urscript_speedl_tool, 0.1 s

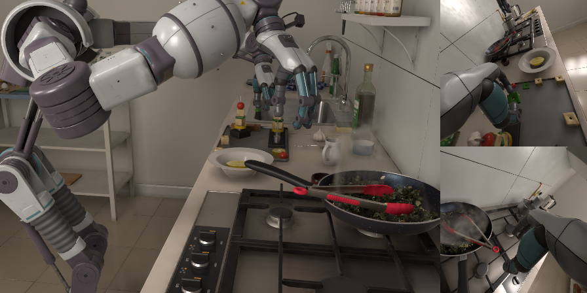R 148 211 845, -3 100 -2, 39 -1 -92, 76, tips 21 10 153, 30 106 155, 5 106 155. L 148 349 1442, -6 100 -5, -30 3 95, 14, tips 25 -33 134, 26 -80 136, 9 -56 79. Base. Camera 480, 0 32 95, 100 0 0

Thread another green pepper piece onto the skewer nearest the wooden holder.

speedl(in_tool([0.000, 0.000, 0.000, 0.00, 0.00, 0.00]), a=5) # right
rq_move(91) # right
set_thumb([0.000, 0.000, 0.000]) # right
set_index([0.000, 0.000, 0.000]) # right
set_middle([0.000, 0.000, 0.000]) # right
speedl(in_tool([-0.066, 0.068, -0.110, 0.04, -0.04, -0.42]), a=5) # left
rq_move(254) # left
set_thumb([0.000, 0.000, 0.000]) # left
set_index([0.000, 0.000, 0.000]) # left
set_middle([0.000, 0.000, 0.000]) # left
set_base([0.000, 0.000, 0.00])
